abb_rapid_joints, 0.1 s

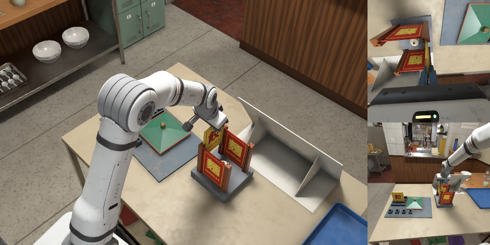R joints -2 25 108 -8 27 17, 637 3 243, 35 -5 -94, 15 99 0, 2. Torso joints 557. Base. Camera -85 -384 1207, 53 38 -76, 59 -81 1
MoveAbsJ [-1.7,24.7,107.9,-7.9,27.3,16.7], vmax, fine, tool0;
g_MoveTo 2.0;
Set_torso [556.7];
Set_base [0.0,0.0,0.0];

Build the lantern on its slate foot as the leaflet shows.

MoveAbsJ [-1.8,28.6,109.8,-10.0,21.5,19.0], vmax, fine, tool0;
g_MoveTo 0.0;
Set_base [-0.2,0.0,0.0];
